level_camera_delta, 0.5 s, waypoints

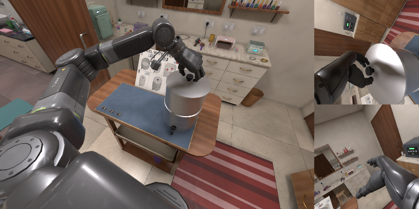R 493 99 -27, -15 30 94, 92 -32 24, 96, tips 15 -12 123, 21 106 124, 4 106 125, -13 107 122, -28 104 102. L 150 312 445, 24 87 44, -86 -1 50, 40, tips 15 -19 124, 24 -74 125, 6 -74 125, -10 -40 64, -22 -39 59. Base. Head 30 48. Camera 1471, 1 75 66, 100 -2 0

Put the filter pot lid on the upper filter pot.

R501500500t500500500i500500500r500500500 L447445473500500500501t500500500i500500500m500500500r500500502l501500499 B500500500
